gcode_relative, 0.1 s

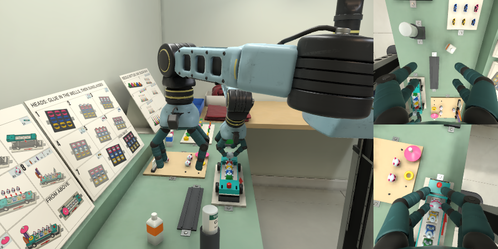R 347 -91 96, 11 -46 -88, -97 -22 0, 18, tips 19 -17 131, 19 17 131, -19 18 132, -19 -19 131. L 453 259 202, 0 0 -100, 100 2 0, 69, tips 19 43 131, 19 -43 131, -19 -43 131, -19 43 131. Base. Camera 345 814 450, 16 -95 -28, -99 -16 -1

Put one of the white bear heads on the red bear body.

T1 G91 G1 X-0.2 Y0.1 Z-1.4
T1 M100 (middle) 0.0 0.0 -0.9
T2 G91 G1 X0.0 Y0.0 Z0.0 A0.0 B0.0 C0.0 S69.5
